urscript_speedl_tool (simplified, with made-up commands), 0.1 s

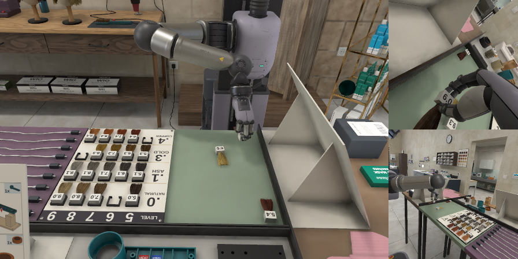R 159 500 686, -1 100 9, 11 10 -99, 19, tips 13 23 105, 20 54 106, 6 55 105, -8 34 50. Base. Camera 1433, 1 58 82, 100 -1 0

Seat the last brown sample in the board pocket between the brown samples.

speedl(in_tool([-0.250, 0.122, -0.014, 0.01, 0.01, 0.10]), a=5)
rq_move(242)
set_thumb([0.000, 0.000, 0.000])
set_index([0.000, 0.000, 0.000])
set_middle([0.000, 0.000, 0.000])
set_ring([0.000, 0.000, 0.000])
set_base([0.000, 0.000, 0.00])
